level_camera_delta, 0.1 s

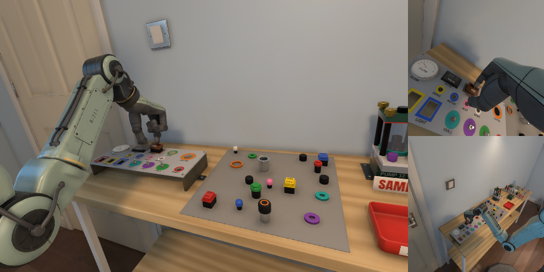R -199 242 650, 0 100 0, 45 0 89, 19, tips 19 30 148, 20 82 150, 9 53 82, -13 50 74. Camera 333, -4 35 93, 99 12 0

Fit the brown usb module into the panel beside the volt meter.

R495508491500500500499t500501500i500499500m499500503r500499504
